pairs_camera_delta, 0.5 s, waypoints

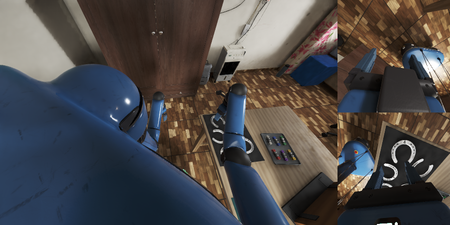R 334 21 731, 0 56 83, 80 -49 34, 60. L -66 24 925, 0 56 83, 69 60 -41, 94. Base. Camera 1520, 0 -56 -83

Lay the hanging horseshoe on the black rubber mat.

done
